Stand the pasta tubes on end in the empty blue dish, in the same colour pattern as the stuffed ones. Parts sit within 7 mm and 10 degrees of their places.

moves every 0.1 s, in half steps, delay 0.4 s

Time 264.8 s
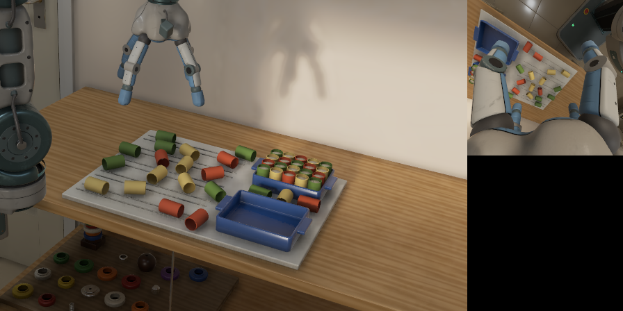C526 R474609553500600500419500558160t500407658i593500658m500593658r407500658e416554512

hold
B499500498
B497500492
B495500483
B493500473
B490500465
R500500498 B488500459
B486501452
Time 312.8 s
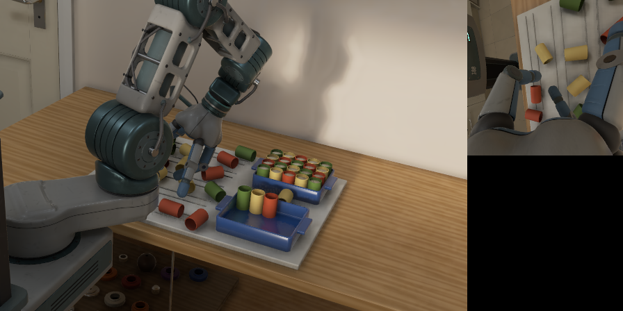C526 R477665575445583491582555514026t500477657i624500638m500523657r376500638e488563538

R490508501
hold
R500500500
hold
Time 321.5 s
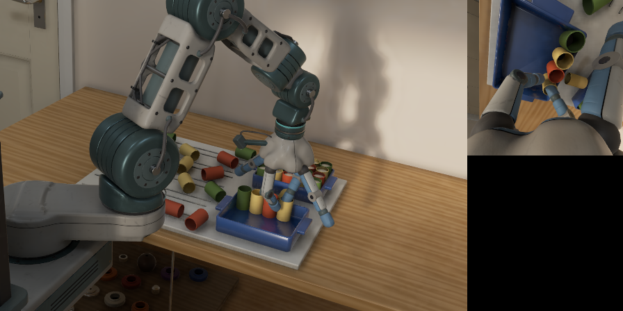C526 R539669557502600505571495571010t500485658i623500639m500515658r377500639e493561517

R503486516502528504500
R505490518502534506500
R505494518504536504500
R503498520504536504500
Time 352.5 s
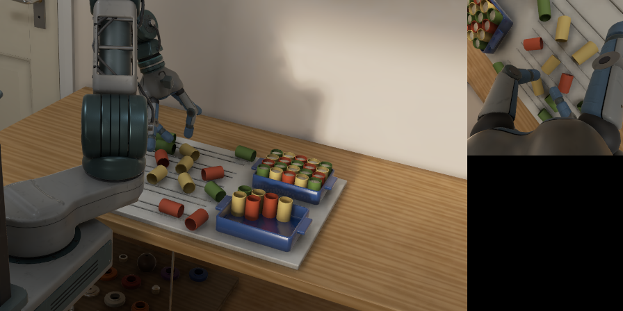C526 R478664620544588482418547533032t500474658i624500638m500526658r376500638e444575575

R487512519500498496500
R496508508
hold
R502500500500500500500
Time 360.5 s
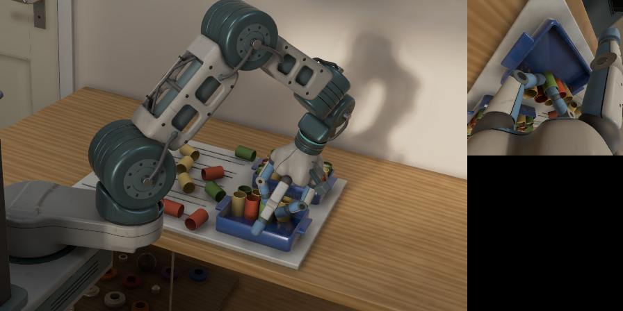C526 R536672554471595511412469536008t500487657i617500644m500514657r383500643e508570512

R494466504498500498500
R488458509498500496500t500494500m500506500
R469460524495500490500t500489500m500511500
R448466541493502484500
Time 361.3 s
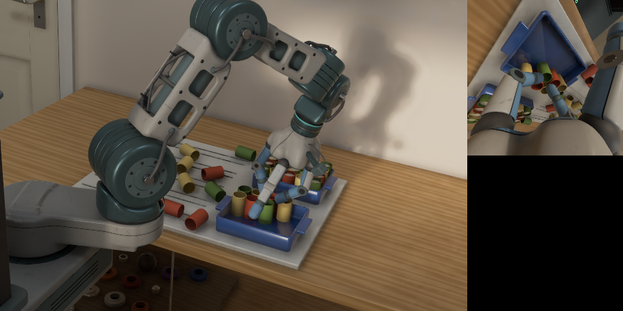C526 R532662558476597509411475537023t500478657i624500638m500520657r376500638e498563512

R418496567489502479500
R418500567491502478500
R416502567491500478500
R415504565491500478500
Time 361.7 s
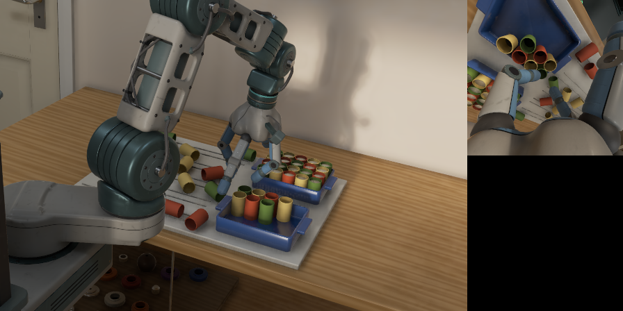C526 R515659571493600503408493539031t500475657i624500638m500525657r376500638e483558518

R416506567491502478500
R418506567491502478500
R417508565491500478500
R417510565491500478500
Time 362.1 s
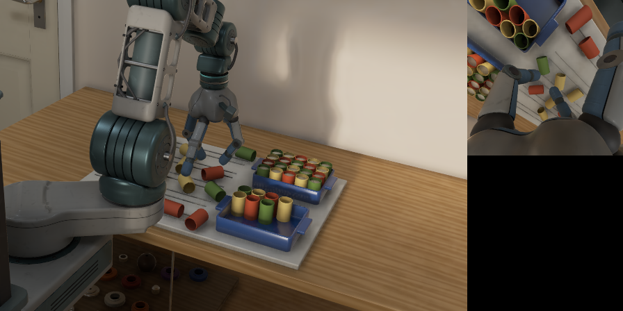C526 R498659585509599495409510540031t500475657i624500638m500525657r376500638e472557530

R417512565491502478500
R418512567491502478500e419544595
R418514567491500478500
R421516562491500478500
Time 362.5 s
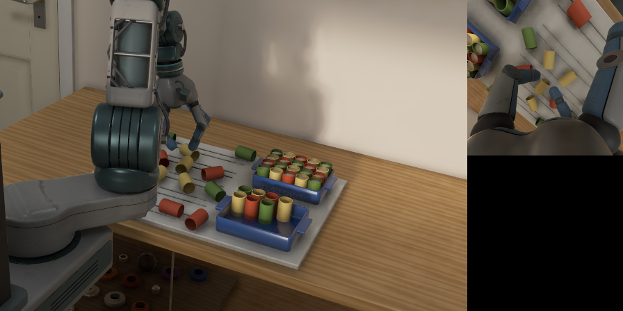C526 R480660599525596488413528540031t500475657i624500638m500525657r376500638e459561549

R427516558491500480500
R435516552491500482500
R448516541493500484500
R458516532495500486500
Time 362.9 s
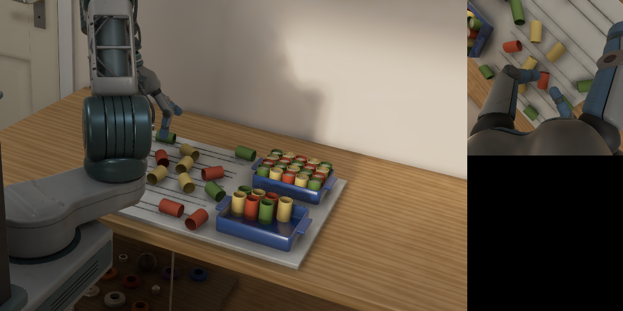C526 R463662613539590481419544539031t500475657i624500638m500525657r376500638e440571569

R473514521
R485512515
R494506506
hold
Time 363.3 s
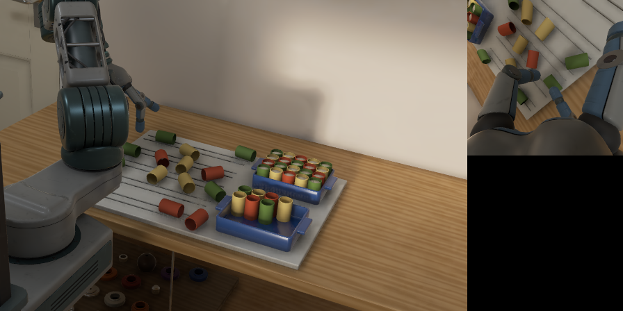C526 R450666623549583475425555536031t500475657i624500638m500525657r376500638e421582584

R500500500
hold
hold
hold
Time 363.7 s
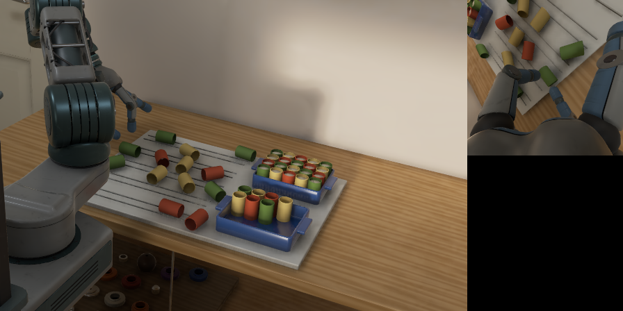C526 R447668626551582475426557536031t500475657i624500638m500525657r376500638e418585586

hold
R502514500
R502526500
R504530498
R508526498
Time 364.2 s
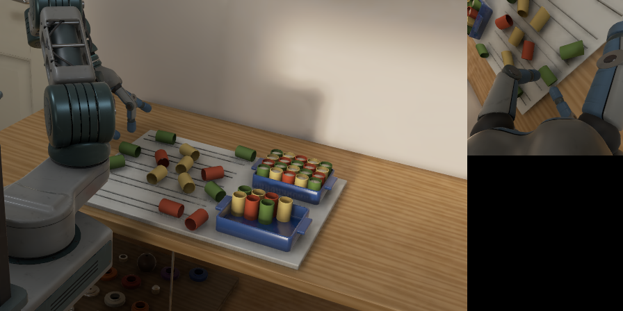C526 R447668626551582475426557536031t500475657i624500638m500525657r376500638e419584586

R510516495500500500500
R512506495
R512502493
R514500493t500504500m500495500
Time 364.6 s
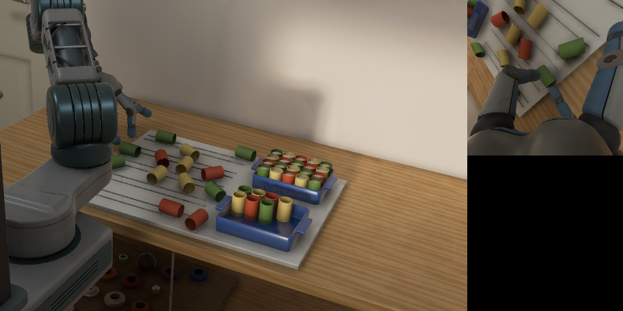C526 R448673625552582475426557536031t500475657i624500638m500525657r376500638e420587586

R510498495
R502496500t500504500m500495500
R500496500t500505500m500495500
R500496500m500495500
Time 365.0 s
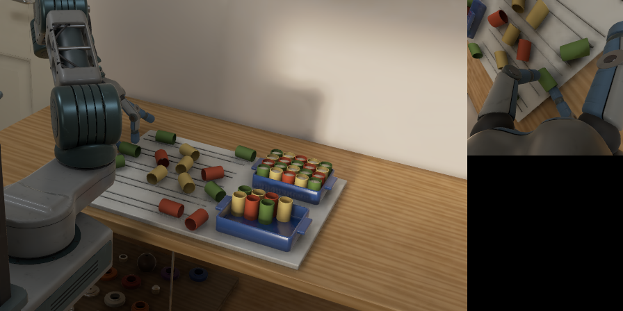C526 R450675624552582475426557536031t500475657i624500638m500525657r376500638e422586586

R502496500t500505500m500495500
R500496500t500505500m500495500
R500496500t500505500m500495500
R500496500t500505500m500495500
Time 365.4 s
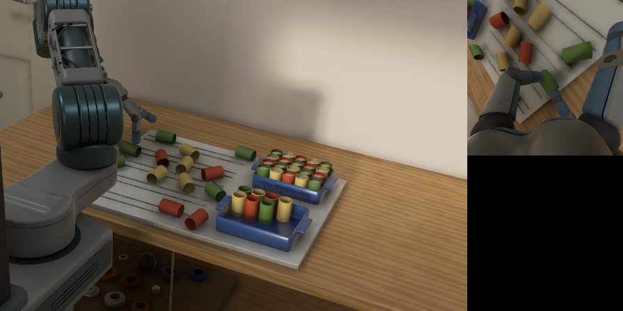C526 R451674624551582475426557536020t500481657i624500638m500519658r376500638e423585585

R500496500t500505500m500495500
R500494500t500505500m500495500
R500492500t500501499m500497498
R500490500t500501498i497500503m500497497r502500502
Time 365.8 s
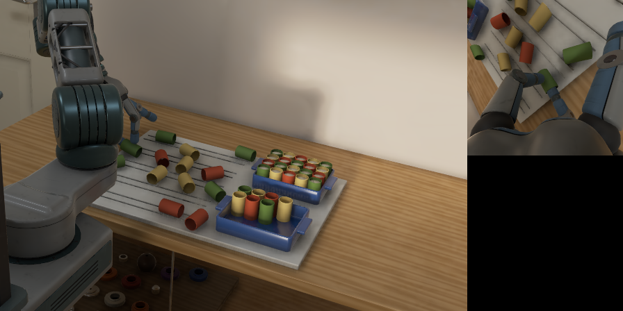C526 R451673624551582475426557536008t500486657i624500638m500514658r376500638e423585585

R500484500t500503499m500495498r503500503
R502476498i496500504
R506472496500504500500i495500504r503500502
R512472491500508502500t500502499
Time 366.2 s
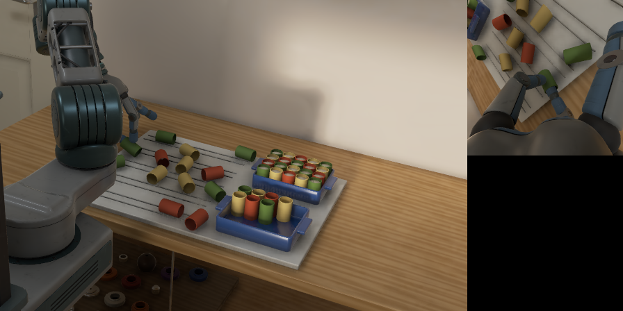C526 R451672624551582475426557536001t500489657i624500638m500510658r376500638e422584585

R523478483502518506500i498500502r502500501
R537484474506526508500i498500502r504500503e555484479
R546486469509530510500r503500503
R552488463509532512500i500500499
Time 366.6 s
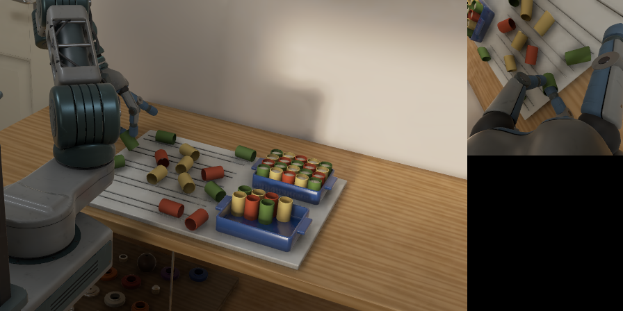C526 R452667623551582474427557537000t500491658i619500643m500509658r380500641e423581584

R556488461509534514500i502500498
R560488459509536512500
R560490457511536511500i499500501r499500499
R560490457511534509500e583486435
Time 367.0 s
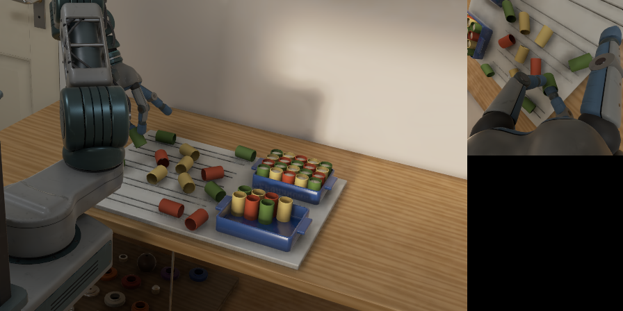C526 R460663618540586470432550553000t500491657i617500645m500509658r383500644e437577578

R562488455513534509500
R562490457513534509500r501500501
R564492454513534509500
R564492454512534507500
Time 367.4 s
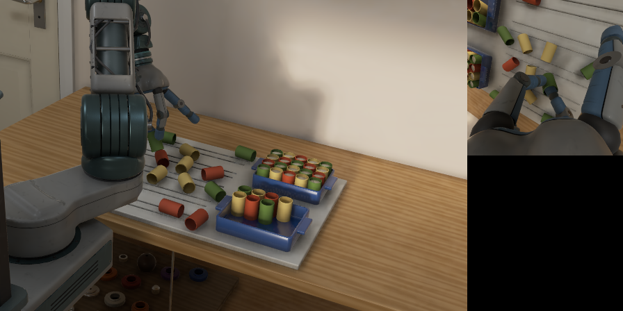C526 R472661608525591468445541573000t500491657i618500643m500509658r383500644e454573566

R564492454514534505500m500496498r498500499
R564492454514534505500
R563492452514536505500
R565494452514536503500
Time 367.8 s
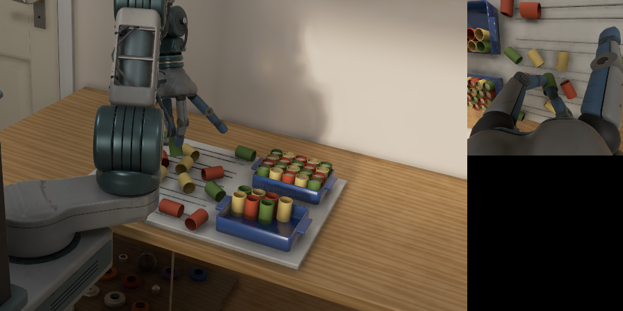C526 R485659599512595472464531588000t500491657i616500645m500509658r383500645e469569551

R563494452514534501500
R563494452514534501500
R563494452514534499500
R563494452514534499500
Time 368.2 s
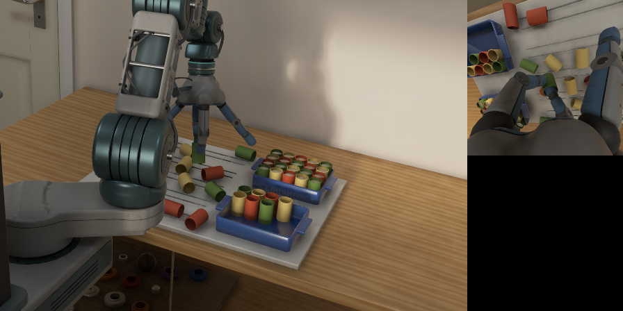C526 R498658589503598480488520597000t500491657i616500645m500508657r382500643e479565537

R562494453514534497500
R563496452514534497500
R562498453514534497500e515498445
R563496452514534495500e513498447
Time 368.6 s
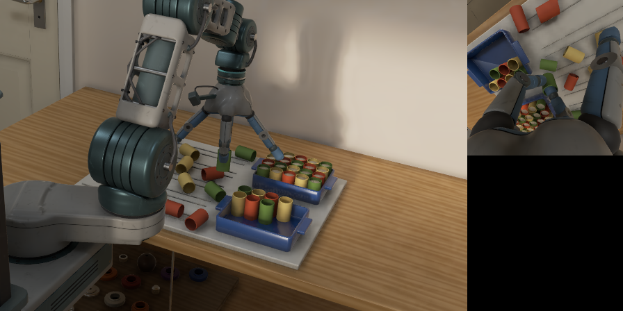C526 R512657579499600490513510599000t500491657i616500645m500508657r382500643e485563524

R561496451514534493500e509496451
R560498453514534493500
R560502455512532491500
R558500457512532491500
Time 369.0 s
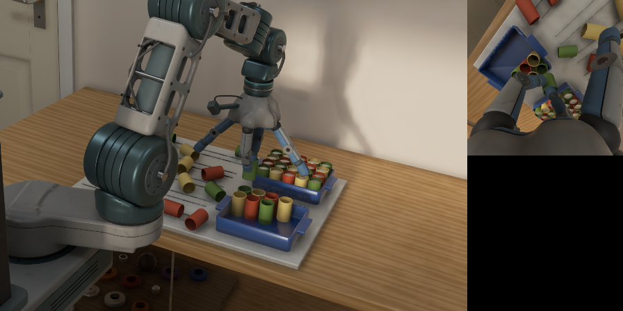C526 R525656569500600501538499592000t500491657i616500645m500508657r382500643e488562513

R548502463510528491500
R536504470506522494500
R527506480504512496500
R519508487
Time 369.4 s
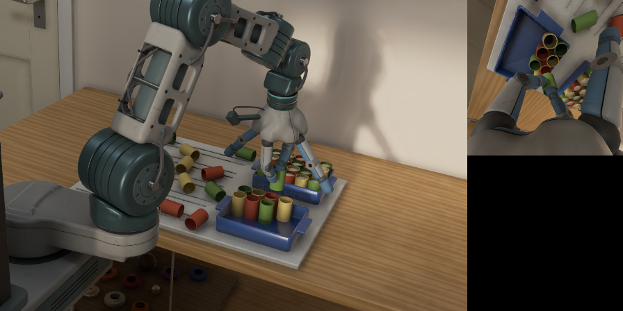C526 R539656559507599509559488580000t500491657i616500645m500508657r382500643e489561504

R510506491
hold
hold
hold
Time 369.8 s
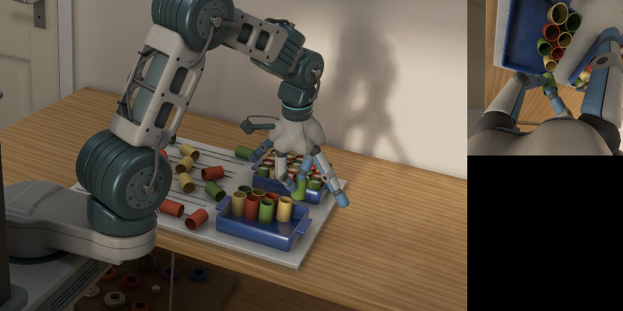C526 R546657553512598513569482570000t500491657i616500645m500508657r382500643e491561502

hold
hold
hold
R500506502496502504500
R500510504492502508500
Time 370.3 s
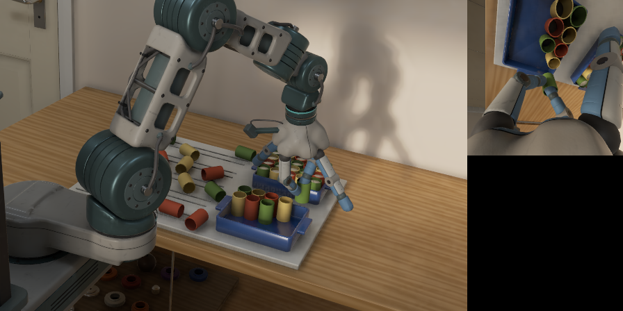C526 R547657553512598513569482570000t500491657i616500645m500508657r382500643e491561502

R500514504
R498516500
R496514500
R494514502
R494514504
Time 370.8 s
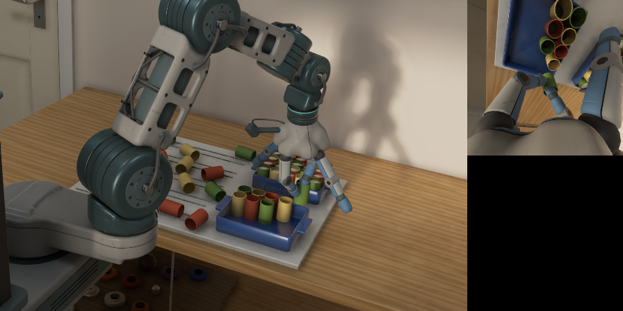C526 R547660553509599509570487570000t500491657i616500645m500508657r382500643e493562504

R496512502
R498514500
R500516500
R502520500502500498500
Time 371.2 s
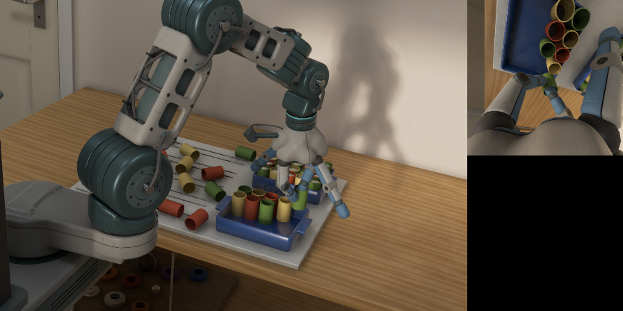C526 R546663553509599509570487570000t500491657i616500645m500508657r382500643e493563505

R502522502
R502522504502500498500
R502522506504500498500
R500518504
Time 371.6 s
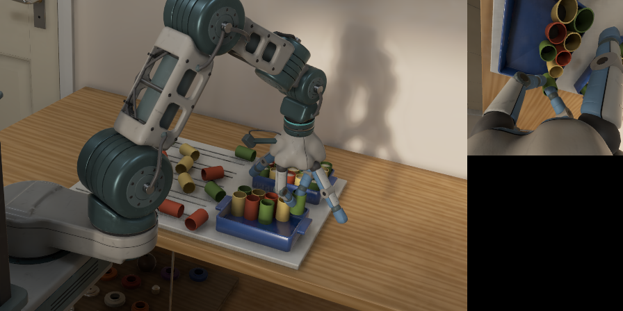C526 R546666554509599510570487570000t500491657i616500645m500508657r382500643e494564506

R500514500502500498500t500501499m500497498r499500499
R500508498t500501500m500499500r499500500
Rt500499500m500501500
R498496498t500497500m500504500
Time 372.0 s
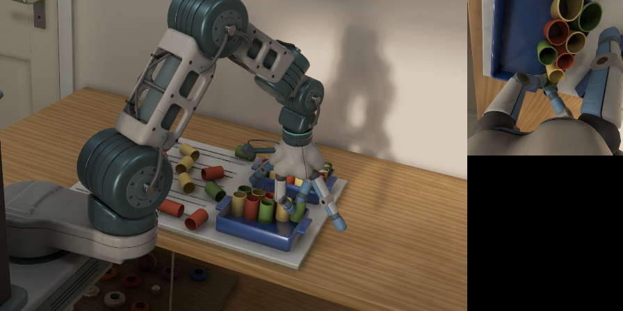C526 R546671554510599511570485570000t500491657i616500645m500508657r382500643e496565507

R496492498502500498500t500495500m500505500
hold
Rt500498500i503500497m500503500r498500498
Ri506500495m500502500r496500497
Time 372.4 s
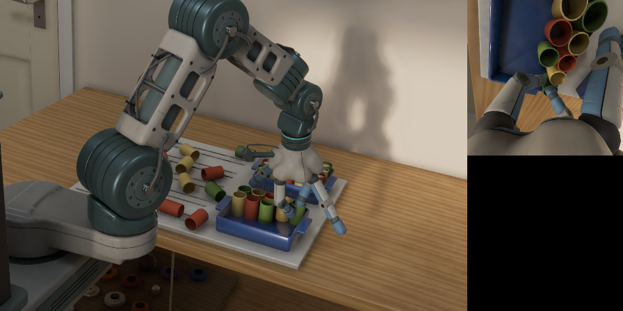C526 R546672554511599512570484570001t500489658i616500645m500510658r381500643e496565507

R500498500i506500495r496500496
Ri505500496
R500496500r498500498
R500486500i502500498
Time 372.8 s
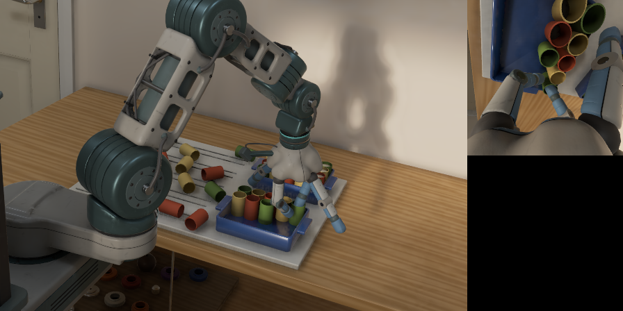C526 R546671554512598513570482570009t500485658i618500643m500514657r380500642e495564506

R504474502r499500499
R512462507
R523450519498498502500t500491500m500509500
R530438534496494504500t500489500m500511500e513508517
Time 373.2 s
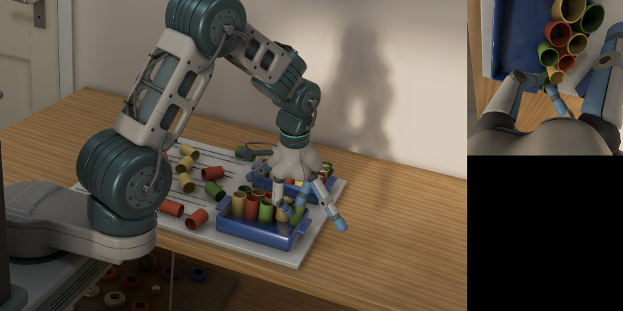C526 R546669554512598513570482570010t500486658i623500639m500514658r377500639e494564506

R525434553492490508500e520514535
R504438568487484513500e521518557
R476448579483480515500
R450464583481478517500
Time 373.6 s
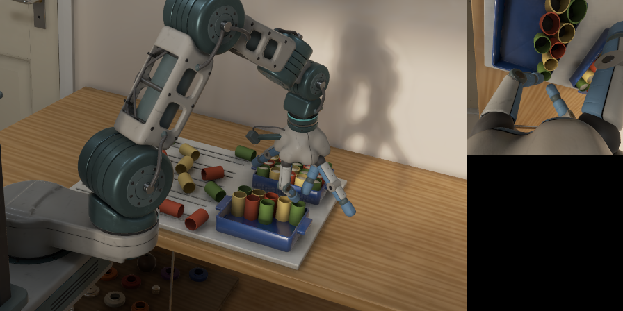C526 R550659558510599512568484571022t500479657i624500638m500520658r376500639e495563507

R432482580481478517500
R422496576481478515500
R418504571481478513500
R415510565481478513500
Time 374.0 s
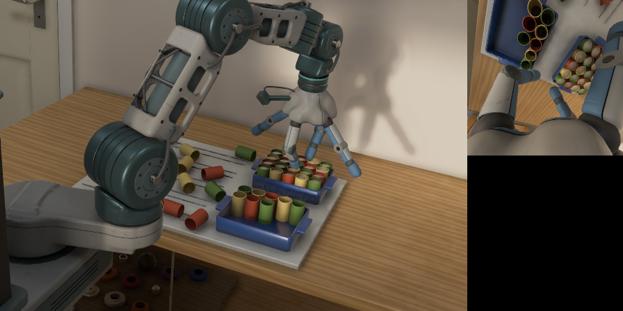C526 R546647573499600501559500581032t500475658i624500638m500525658r376500639e498567521

R413516561481480511500
R411520559483482511500
R409522557483480511500
R411524555480480509500
